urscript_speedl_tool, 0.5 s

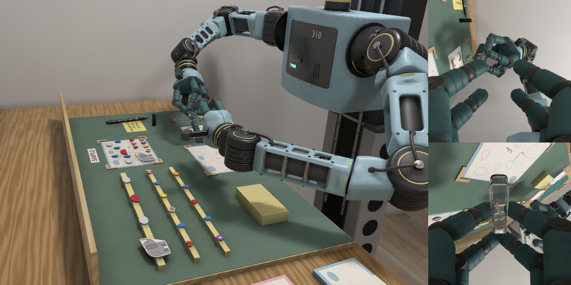R -45 339 1070, 15 57 -81, 78 -56 -26, 9, tips 19 -12 130, 19 12 131, -19 6 130, -19 -6 130. L -12 309 936, -38 0 93, 0 -100 0, 26, tips 19 21 131, 19 -21 131, -19 -21 131, -19 21 131. Base. Camera 451, 2 37 93, 100 -5 0

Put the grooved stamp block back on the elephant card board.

speedl(in_tool([0.089, -0.028, -0.043, 0.24, 0.78, -1.06]), a=5) # right
rq_move(255) # right
set_thumb([0.000, 0.000, 0.000]) # right
set_index([0.000, 0.000, 0.000]) # right
set_middle([0.000, 0.000, 0.000]) # right
set_ring([0.000, 0.000, 0.000]) # right
speedl(in_tool([0.000, 0.000, 0.000, 0.00, 0.00, 0.00]), a=5) # left
rq_move(195) # left
set_thumb([0.000, 0.000, 0.000]) # left
set_index([0.000, 0.000, 0.000]) # left
set_middle([0.000, 0.000, 0.000]) # left
set_ring([0.000, 0.000, 0.000]) # left
set_base([0.000, 0.000, 0.000])
